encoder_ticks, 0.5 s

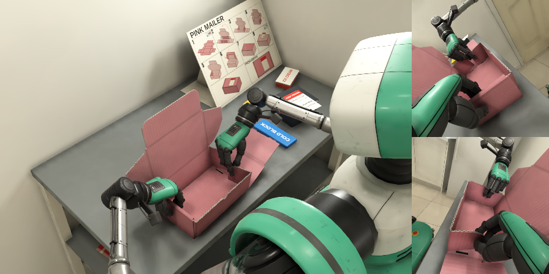R joints 35 29 -32 73 85 -85 -62, 458 -131 62, -22 15 -96, 13 98 13, 0, tips 17 45 122, 26 58 127, 5 38 116, -11 43 56, -22 42 51. L joints 39 39 -50 85 95 -63 -67, 459 95 57, 1 -19 -98, -6 98 -19, 3, tips 18 -39 122, 24 -57 124, 6 -56 124, -10 -44 57, -22 -42 51. Torso joints 378. Base. Camera -145 510 983, 55 -49 -67, -66 -75 0
2451,2377,1684,2884,3018,1081,1345,0,17,45,122,26,58,127,5,38,116,-11,43,56,-22,42,51,2489,2494,1480,3010,3130,1336,1291,3,18,-39,122,24,-57,124,6,-56,124,-10,-44,57,-22,-42,51,378,0,0,2048

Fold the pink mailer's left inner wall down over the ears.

2514,2352,1672,2807,3031,1008,1419,26,15,27,124,24,68,125,6,69,125,-10,41,63,-21,39,58,2486,2486,1477,2994,3133,1335,1286,0,22,-77,100,21,-41,116,5,-39,114,-10,-44,57,-21,-41,51,378,0,0,2048
